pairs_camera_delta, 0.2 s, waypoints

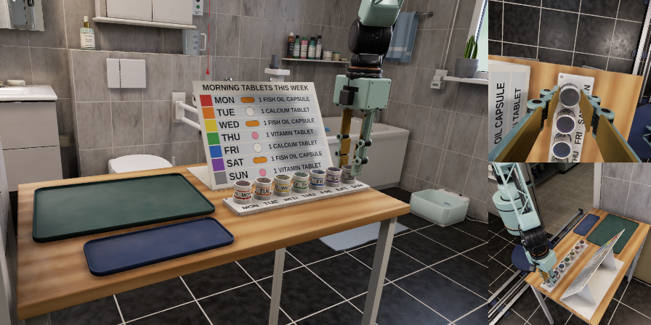R 297 4 1011, -6 95 30, 51 29 -81, 40. Camera 356, 6 -95 -30

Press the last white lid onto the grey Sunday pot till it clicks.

position x=+0 y=+5 z=+1 rotation rx=+0.1 ry=+0.0 rz=+0.0 grip=+10
